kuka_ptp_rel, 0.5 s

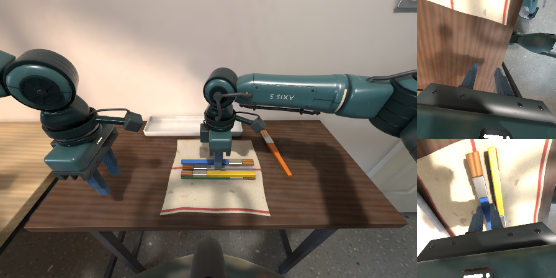R joints 95 19 -93 97 -85 88 -12, 433 -26 35, -1 0 -100, -100 1 1, 16. L joints -36 131 46 131 115 -71 -27, 328 204 94, 0 0 -100, -100 2 0, 38. Torso joints 254. Base. Head 0 41. Camera 114 0 390, 75 0 -66, 0 -100 0

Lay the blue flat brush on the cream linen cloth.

R: PTP_REL {A1 -0.88, A2 -0.05, A3 -0.62, A4 0.08, A5 -0.94, A6 -0.80, A7 0.14}
R: GRIP(30.6)
